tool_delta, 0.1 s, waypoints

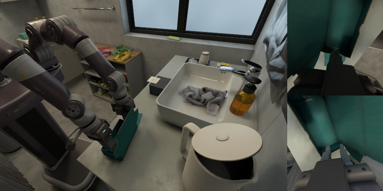R -163 491 276, 35 93 -13, 82 -37 -44, 31. L -114 515 427, 10 99 -10, -94 12 32, 1. Base. Camera 559, -5 64 76, 100 7 0

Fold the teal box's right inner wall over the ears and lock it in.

R493500509504499485469 L499502507498500500506 B500500500
